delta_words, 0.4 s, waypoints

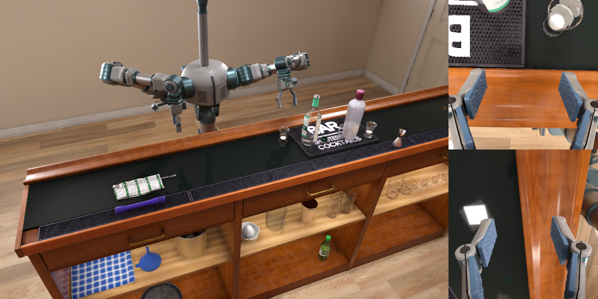R -222 890 1343, 0 100 0, -30 0 95, 60. L 332 894 1543, 15 88 -45, -94 0 -33, 78. Base. Camera 1045, 0 61 79, 100 0 0

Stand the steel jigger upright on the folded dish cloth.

R right 0 L right 0 tipaway 0 B508629501
